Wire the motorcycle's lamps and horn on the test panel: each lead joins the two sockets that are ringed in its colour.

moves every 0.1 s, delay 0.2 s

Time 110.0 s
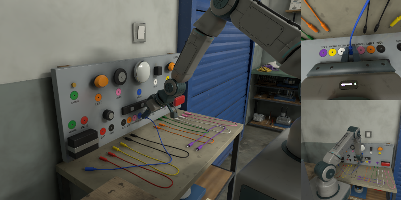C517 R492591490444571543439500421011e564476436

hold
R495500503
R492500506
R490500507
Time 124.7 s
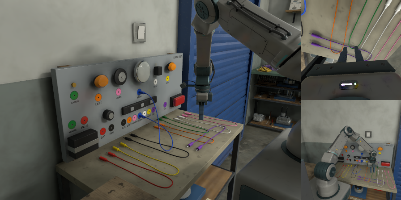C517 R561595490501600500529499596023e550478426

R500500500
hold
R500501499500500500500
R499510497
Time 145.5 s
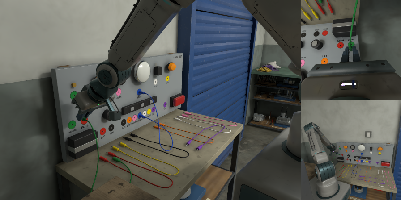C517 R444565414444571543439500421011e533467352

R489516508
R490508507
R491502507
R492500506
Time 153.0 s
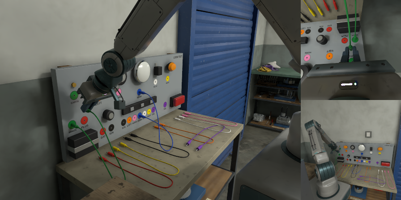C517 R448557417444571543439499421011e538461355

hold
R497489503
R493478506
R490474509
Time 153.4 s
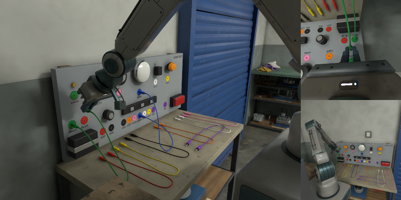C517 R447556418443570543439499421011e539460356

R489479510
R489488509
R491496508
R492500506
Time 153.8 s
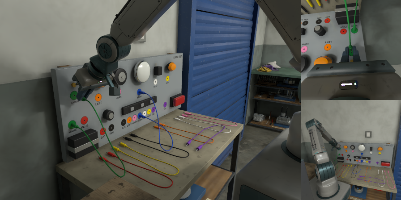C517 R443547421443570543439499421011e540459358

R492500506
hold
R497500502
hold
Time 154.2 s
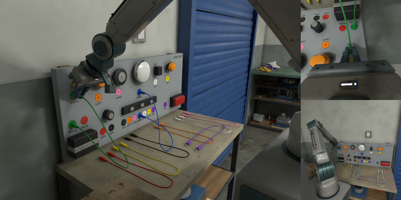C517 R441547423444571543439499421011e538461359

hold
hold
hold
hold
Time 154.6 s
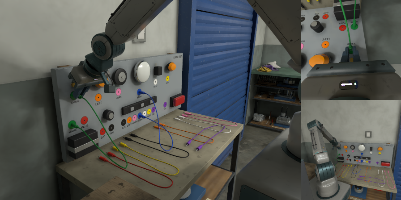C517 R440547423444571543439499421011e538461359

R495500503
R492500506
R490500507
R490500508
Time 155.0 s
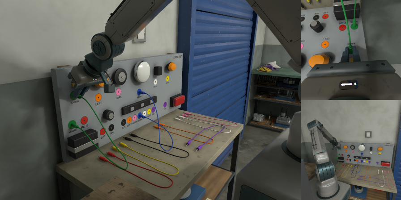C517 R440547424444571542439499421011e537461360

R492500506
hold
hold
hold
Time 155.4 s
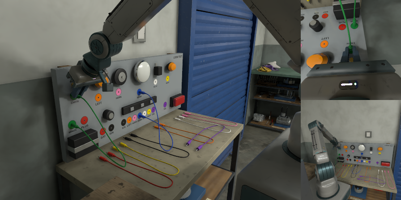C517 R439547424445572542439500421011e537462361

hold
hold
R497500502
R501500499
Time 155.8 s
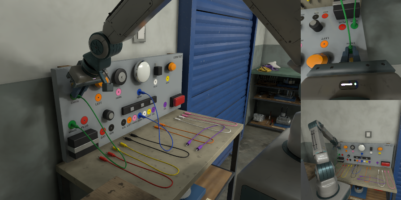C517 R439547424445572542439500421011e537462361

R502500498
hold
hold
hold
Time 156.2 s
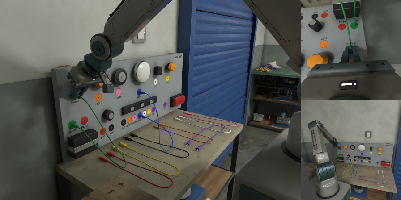C517 R439547424443570543439499421011e537461360

hold
R502500499500500499512
hold
hold
R501499500
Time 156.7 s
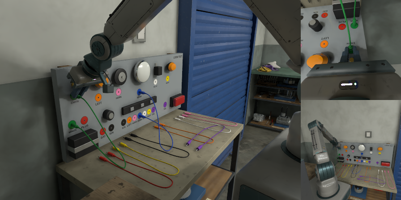C517 R439547424444571543439500420023e537461360

R501499500
R507493495
R515487489500500500477
R524485486
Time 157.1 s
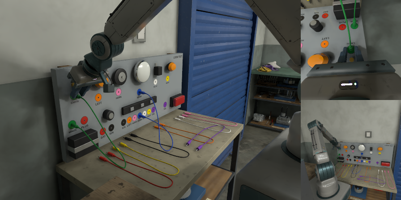C517 R440546423444571543439500420023e538460359

R530491488
R533509496
R532527505500501500500
R526540512
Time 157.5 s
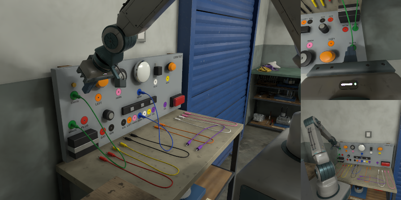C517 R454545419444571543439500421000e547453356

R519545514
R514548514
R511548514499501500500
R510548513
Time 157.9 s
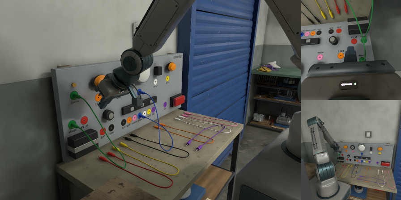C517 R461562424444570543439500421000e542456363

R510547513500501500500e475525518
R510547514e475528516
R509545513
R508537511
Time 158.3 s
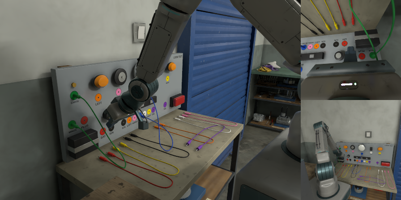C517 R465582430445571544438499422000e532467371

R507528508
R504515504
hold
hold
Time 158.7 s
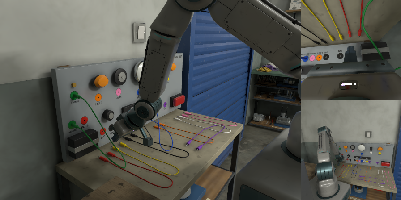C517 R467594434445571544437499422000e526475377

hold
hold
hold
R495511505
R490523509500499500500
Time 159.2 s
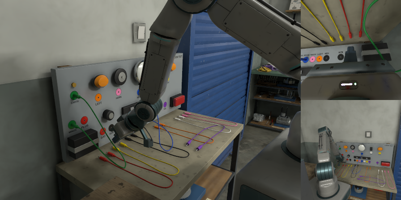C517 R467594434445571544437499422000e526475377

R489529511500498500500
R490525510500497500519
R494516505
R498509502
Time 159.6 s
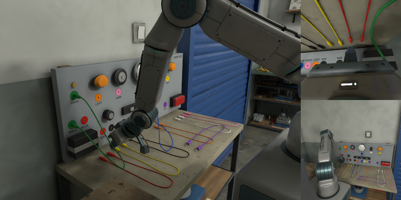C517 R463604437444571543439500420000e521484382

R500506500
R501507500
R500509500
R500510500
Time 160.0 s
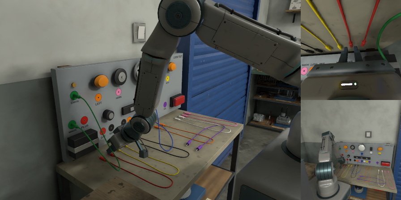C517 R462607438443571542440500420019e520487383

R500507500
hold
hold
R501500500500500500481
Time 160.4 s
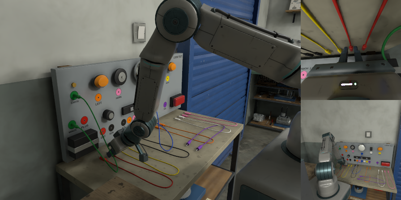C517 R462610438443571542440500420019e519490383

hold
hold
hold
hold
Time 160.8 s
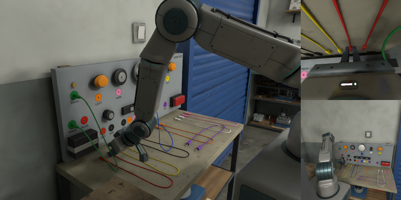C517 R462610438443571542440500420011e519490383

hold
R502488498
R504475497
R506461497
R508455497
R509451498500501500500
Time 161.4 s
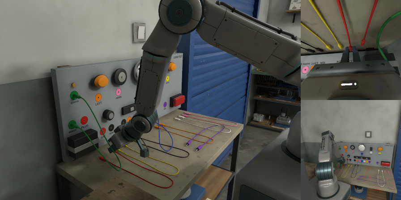C517 R464601437443571542440500420011e523482382

R510452499
R502462505
R493474510
R492488509
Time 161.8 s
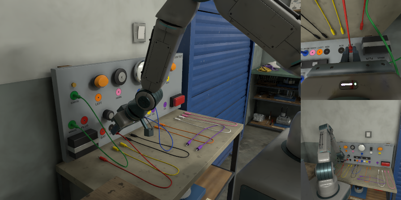C517 R467582437443571543439499420011e533466380

hold
R500499500
hold
hold
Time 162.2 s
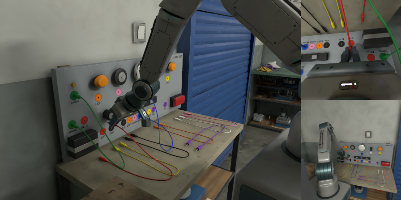C517 R465579439444571543439500420011e534465381

hold
hold
hold
hold
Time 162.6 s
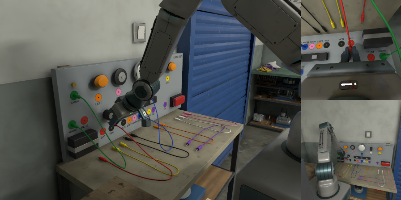C517 R465579439444571543439500421011e534465381

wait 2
R497510502
R494519504
R492526506
R493525506
R492518507
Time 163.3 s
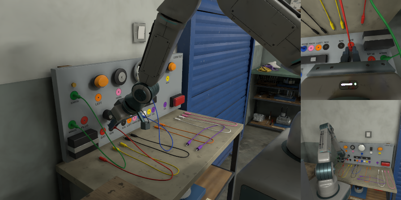C517 R463584440444571543439500421011e530471383

R491510507
R491503507
R492500506
R494500506
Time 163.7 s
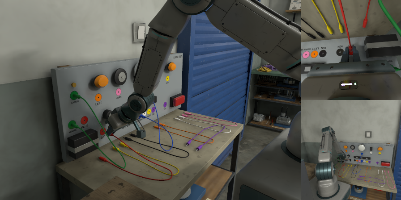C517 R459591443444571543439500421011e527476385

R494500505
hold
hold
hold
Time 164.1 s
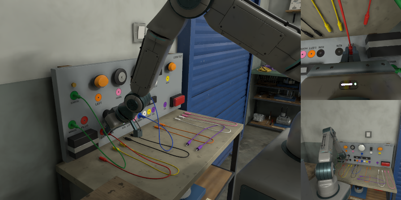C517 R457591445444571543439500421011e526477386

hold
R495500504
R492500506
R491500507
R491500507
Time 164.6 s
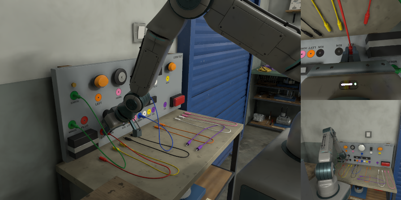C517 R456591446444571543439500421011e526478387

hold
hold
R497500502
R501500499
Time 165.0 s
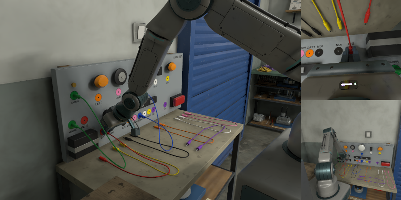C517 R456591446445572542439500421011e526478388

R502500498
hold
hold
R501500499500500500513
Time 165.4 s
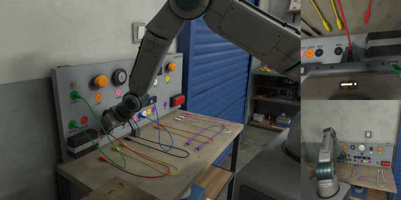C517 R456591446443570543439500421011e526478387

hold
hold
hold
R502498499
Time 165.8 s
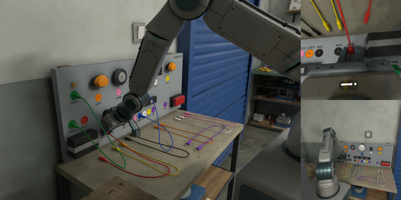C517 R456591446443570543439500420024e526478387

R508490494
R514481487500500500477
R515477475500501500500e511477472
R512480464
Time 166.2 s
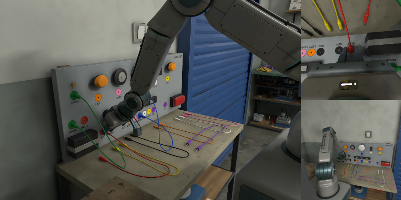C517 R459587443443570543439500420006e529473385

R503497459500502500500
R496516462500503500500
R494530476
R497530491
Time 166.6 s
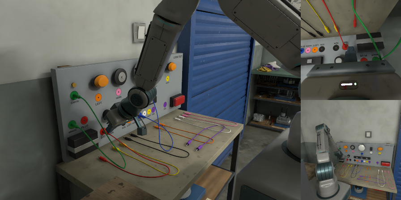C517 R461585428444571544437499422000e529471369

R500519500
hold
hold
hold
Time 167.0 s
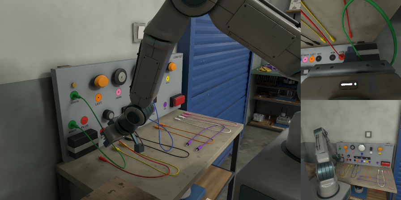C517 R461594425445571544437499423000e524477367

hold
R500500500
hold
R499502501
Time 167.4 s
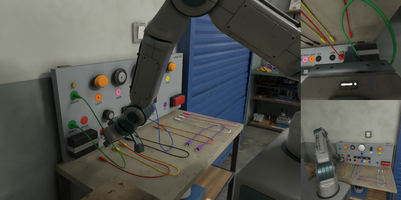C517 R461594425445571544437499423000e524477367

R496512504500499500500
R491522508500498500500
R489528511500498500500
R490526509500498500519
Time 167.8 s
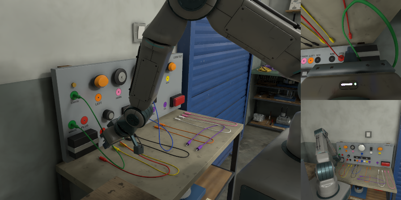C517 R459598427444571544438499422000e522481369

R495517506
R498508502
R500505500
R500507499
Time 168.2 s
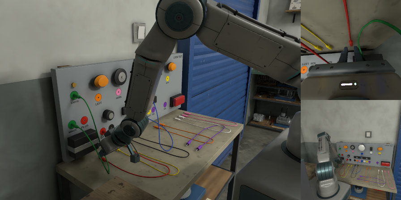C517 R456606430444571543439500421019e518488373

R500510500
R500510500
R501506500
R500502500
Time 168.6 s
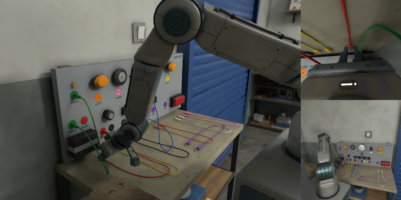C517 R456610429444571543439500421019e517491374

hold
R500500500500500500481
hold
hold
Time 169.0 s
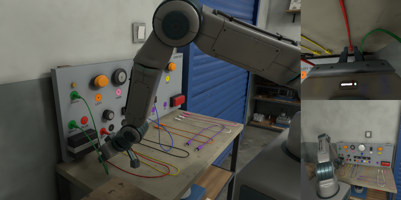C517 R456610429444571543439500421017e517492374

hold
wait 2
R507493495
R513485490
R515473488
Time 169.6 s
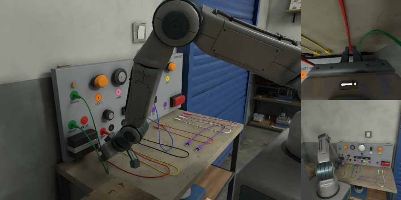C517 R457610429444571543439500421011e517491373

R513464489
R510457487
R507452486
R499450489
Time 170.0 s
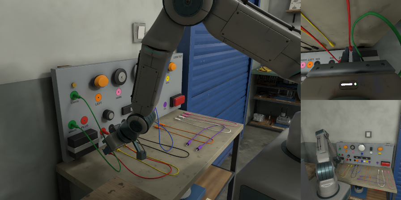C517 R462596424443570543439499421011e524477368

R490449495
R483451502
R480454505
R480462506
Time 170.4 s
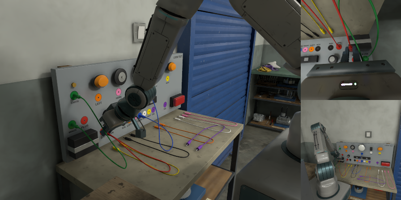C517 R459575421444571543439499421011e535464363

R483472506
R490485504
R496495501
hold
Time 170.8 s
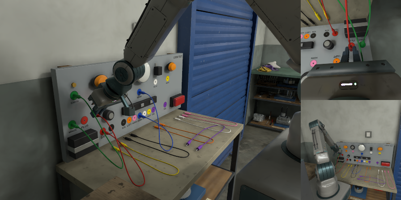C517 R453562423444571543439499421011e538460362

hold
hold
hold
hold
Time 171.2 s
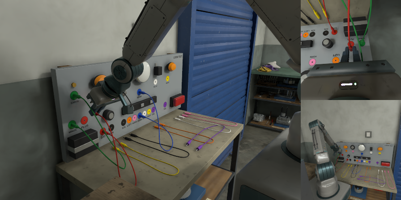C517 R453562423444571543439500421011e538460362

hold
hold
hold
R497511503
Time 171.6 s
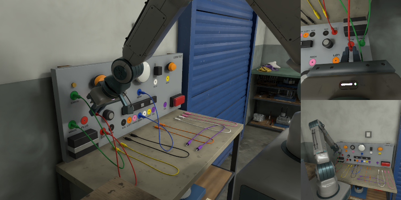C517 R453562423444571543439500421011e538460362

R493522506
R489526509
R488520510
R490511509
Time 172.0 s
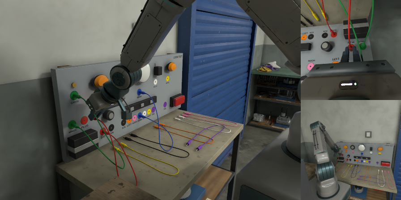C517 R450570425444571543439500421011e533465365

R491504508
R492500506
R493500505
R495500504
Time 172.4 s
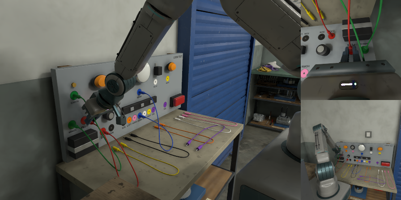C517 R446573428444571543439500421011e530469368

hold
hold
hold
R495500504
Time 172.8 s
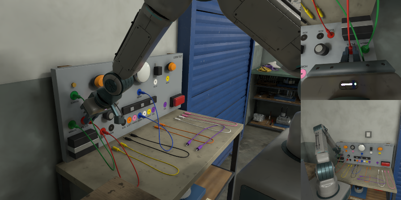C517 R445573429444571543439500421011e529470368

R492500506
R490500507
R489500508
hold
hold
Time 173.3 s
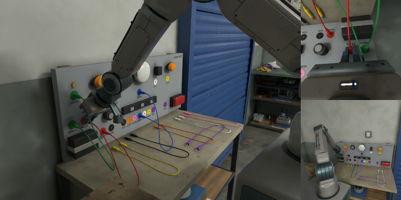C517 R444573430445571543439500421011e528471369

R493499505
hold
R494499505
R497499502
R501499499
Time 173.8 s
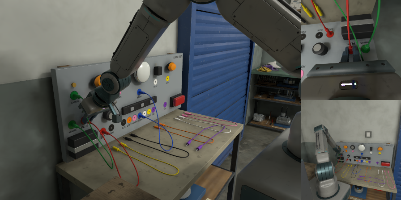C517 R443573430445572542439500421011e528471370

R502499498
hold
hold
R502499500500500500512
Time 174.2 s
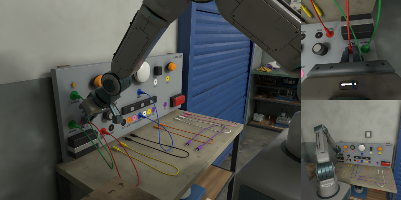C517 R443573430443571543439499421011e529470369

hold
hold
hold
R501499499
R508492494
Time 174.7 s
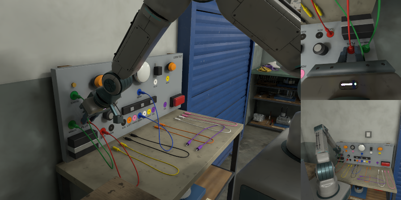C517 R444572430443571543439499420023e529470369

R516484488
R524476485
R529475487
R536490501
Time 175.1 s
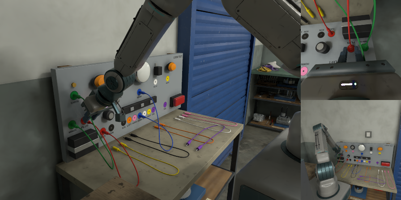C517 R448568427443570543439499420023e534464365

R541510516500499500500
R542524526e507495535
R540527529e503501537
R535528530499499500500e500506540
